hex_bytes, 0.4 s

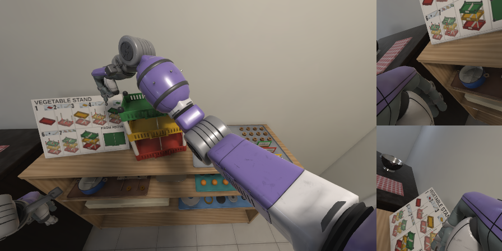R -292 201 417, -34 94 5, -85 -33 40, 0, tips 21 44 81, 17 47 124, 6 43 75, -10 40 66. L -415 448 136, 0 100 0, 81 0 -58, 26, tips 15 -26 124, 23 -68 125, 6 -67 126, -10 -40 66. Base. Head -15 38. Camera 545, 0 61 79, 100 0 0

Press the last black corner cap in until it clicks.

7D276E7DB800800800FFF800800800800800800800800800800800800800800800800800800BA0800800800800800800800800800800800800800800800800800
